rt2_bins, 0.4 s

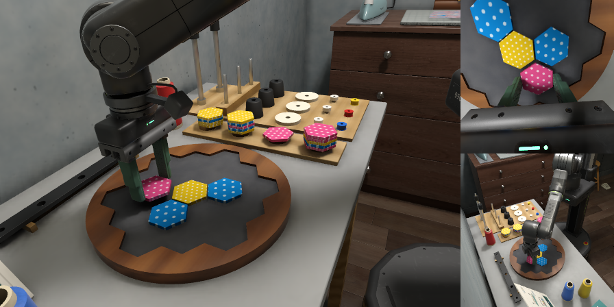R 742 205 44, 0 0 -100, 39 92 0, 54. Camera 556 608 334, 12 -85 -51, -99 -10 -7

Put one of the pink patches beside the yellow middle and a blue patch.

0 128 128 120 128 128 128 140
